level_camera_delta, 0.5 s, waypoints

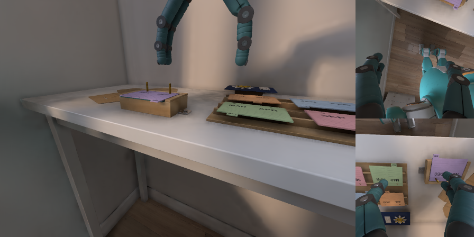R 36 -18 250, -2 100 1, -92 -2 39, 114, tips 0 -66 145, 12 65 147, -12 65 147. L -210 -115 125, 0 100 0, 98 0 -22, 126, tips 0 75 145, 12 -74 147, -12 -74 147. Base. Camera 89, 0 35 94, 100 0 0

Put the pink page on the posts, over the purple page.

R614501455499498499501t500500500i500499500m500500500 L500500500 B500500500
